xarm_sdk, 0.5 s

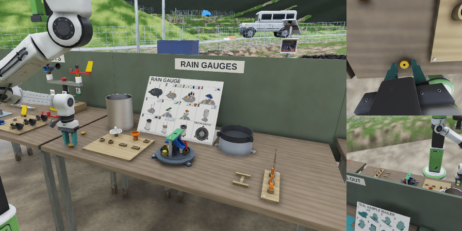R 537 310 18, 0 0 -100, 7 -100 0, 40. Base. Camera -285 -599 548, 88 35 -33, 37 -93 0
arm.set_servo_cartesian([537.4, 309.7, 18.0, -179.9, 0.2, 4.2])
arm.set_gripper_position(362)
base.move(0.0, 0.0, 0.0)

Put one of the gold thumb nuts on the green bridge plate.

arm.set_servo_cartesian([537.4, 309.8, 6.4, -179.9, 0.2, 4.2])
arm.set_gripper_position(12)
base.move(0.0, 0.2, 0.0)
